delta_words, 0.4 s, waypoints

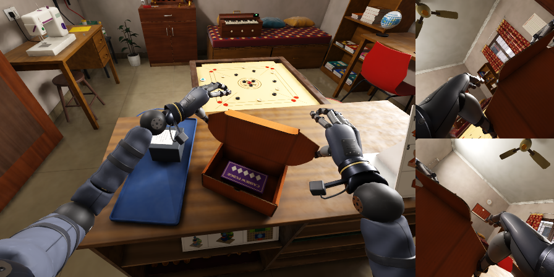R 303 365 394, -1 57 82, -2 -82 57, 96, tips 5 -15 121, 21 104 125, 4 107 125, -13 107 122, -28 104 102. L 35 365 528, 66 58 48, -47 82 -33, 96, tips 8 15 121, 21 -106 124, 4 -106 125, -13 -107 122, -28 -104 102. Base. Head 14 44. Camera 572, 0 70 72, 100 0 0

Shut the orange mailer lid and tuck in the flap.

R left 28 down 1 near 12 tipnear 1 cw 14 tipleft 1t517506504i500502500m500500500l500500500 L right 8 near 29 tipnear 1 ccw 13t512495503i500500500m500500500r500501500l500500500 B500500500
